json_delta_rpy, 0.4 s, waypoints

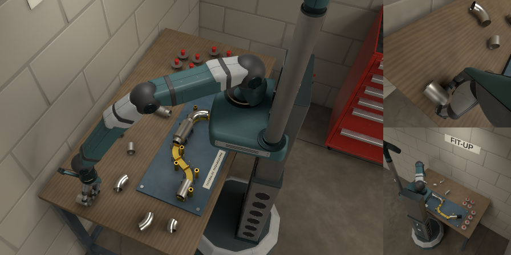R 568 374 878, 6 60 -80, -9 -80 -60, 24, tips 15 20 124, 15 72 125, 6 44 74. Base. Camera 14 849 2162, 16 -58 -80, -96 -27 0

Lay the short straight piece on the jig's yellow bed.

{"arm": {"position": {"x": 0.1, "y": 0.2, "z": -3.1}, "rotation": {"roll": 0.0, "pitch": -0.1, "yaw": 0.0}, "grip": 0.06, "thumb": {"thumb_x": 1.0, "thumb_y": 10.1, "thumb_z": -0.9}, "index": {"index_x": 1.3, "index_y": -9.6, "index_z": -1.1}, "middle": {"middle_x": 0.0, "middle_y": 0.0, "middle_z": -1.0}}}
